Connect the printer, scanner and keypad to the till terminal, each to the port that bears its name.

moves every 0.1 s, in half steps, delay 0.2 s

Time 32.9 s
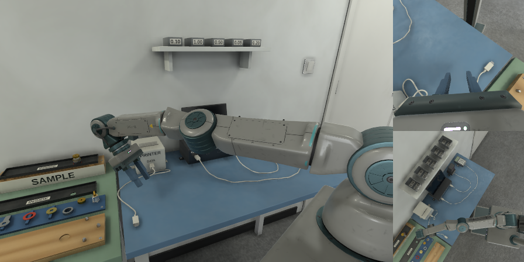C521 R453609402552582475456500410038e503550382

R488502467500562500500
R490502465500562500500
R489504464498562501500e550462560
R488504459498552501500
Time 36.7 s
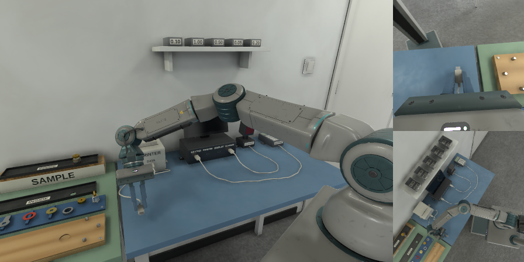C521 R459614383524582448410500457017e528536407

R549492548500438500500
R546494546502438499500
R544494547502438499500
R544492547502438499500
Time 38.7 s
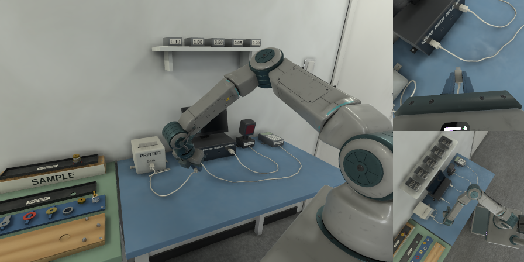C521 R502612434525582552590500457017e559511416

R531508539500438500500e582480508
R530508542501440502500
R533510545500442500500
R538512556500446500500
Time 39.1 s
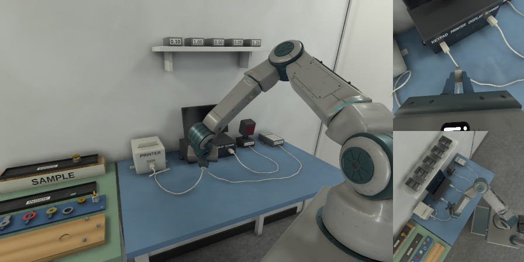C521 R509614443500582558600500501017e576507418

R541512567500456500500e579500500
R528510563500476500500e553508501
R512506551500492500500e518508502
R498502531
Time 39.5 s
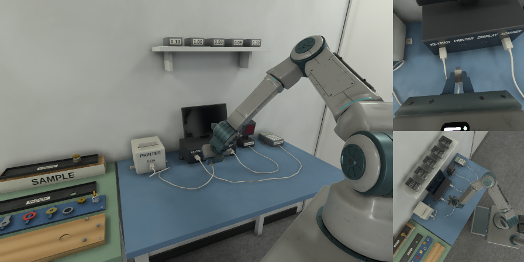C521 R517617455480582554593500536017e590506418

R496500518
R497500510
hold
hold
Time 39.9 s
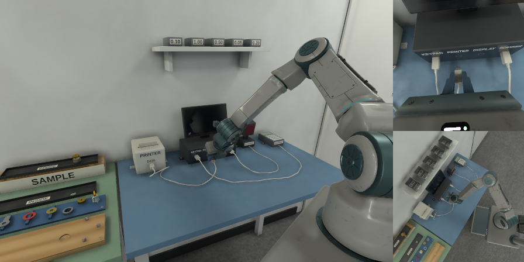C521 R517617461479582554593500537017e590507418

hold
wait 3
R500498507
R499494516498500501500
R497494520
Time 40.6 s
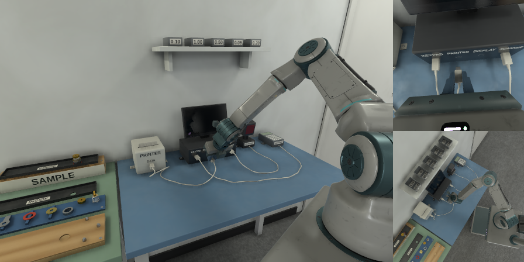C521 R517617462479582554593500537017e590506418

R495496521
R494498519499500498500
R495498514
R497498512
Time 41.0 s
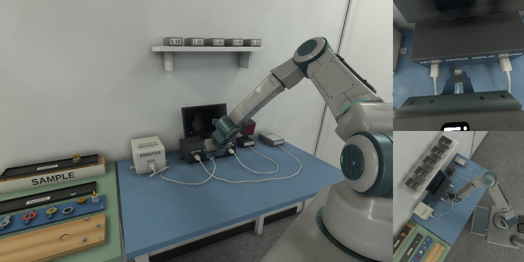C521 R516617466479582553593500537017e588506418

R497500510
R495502511
R494502512
R494502516
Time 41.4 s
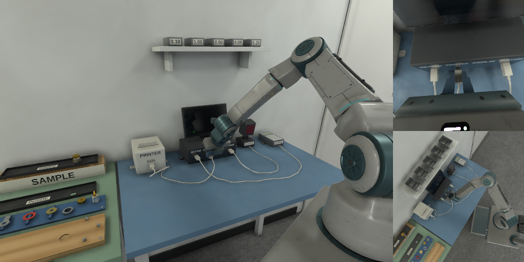C521 R515616468479583552593500537017e587506418

R492504520
R492506523e500514507
R492506526
R492506526
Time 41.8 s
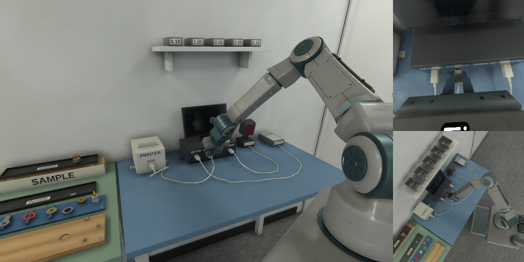C521 R515616469480583552593500537017e586506418

hold
hold
R497502512
R499500506
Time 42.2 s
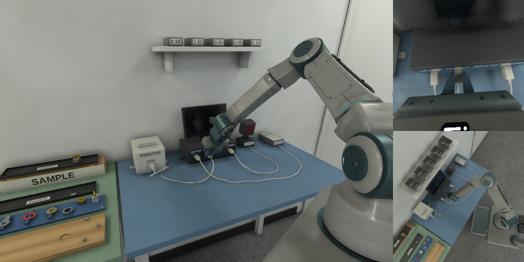C521 R514616470480583552593500537017e586507418

R501500502
R502500499
hold
R502498499
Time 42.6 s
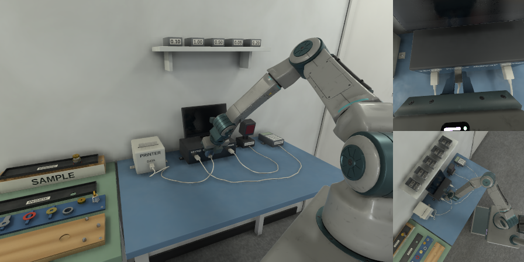C521 R514616470479583552593500537017e586507418

hold
hold
R502498499500500500534
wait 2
R499500498
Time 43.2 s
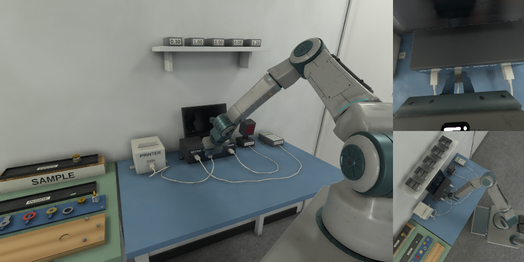C521 R515616470479583552593500537047e587506418

R501494494
R505480486
R510462476
R515448462e519450472
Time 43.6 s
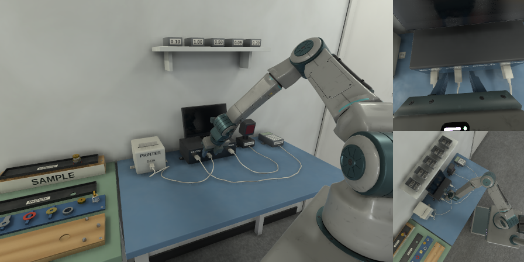C521 R515615469479583552593500537051e587504417

R520442449e524444465
R524442441e524440458
R524446438e521438453
R524450438e518440450
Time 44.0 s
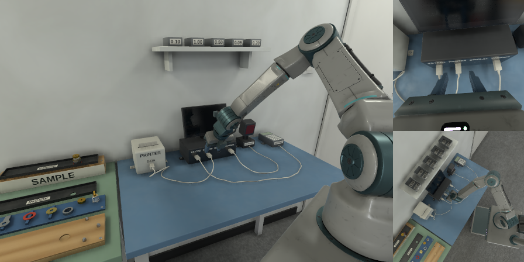C521 R518604460479582553593500537051e592493410

R522456445e515446452
R519466454e511458460
R512478469
R508486480
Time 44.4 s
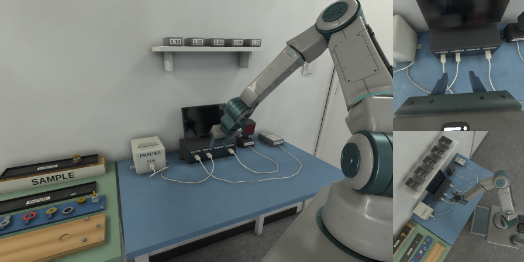C521 R523594448479582553593500537051e595481400

R505494489
hold
R500500500
hold
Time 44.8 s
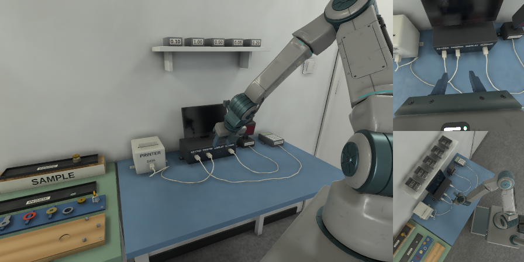C521 R525591444479582553593500537051e595479397

hold
hold
hold
hold
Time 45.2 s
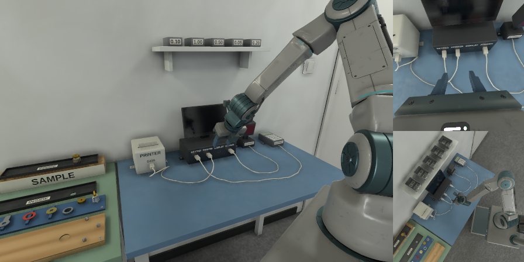C521 R525591444479583552593500537051e595479397

hold
hold
hold
hold
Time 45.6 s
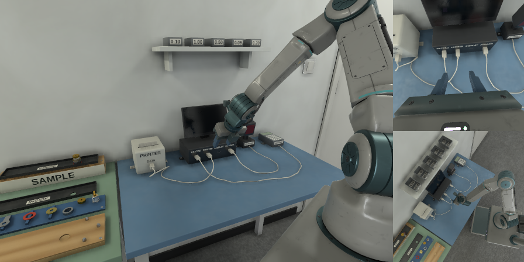C521 R525591444479583552593500537051e595479397

done
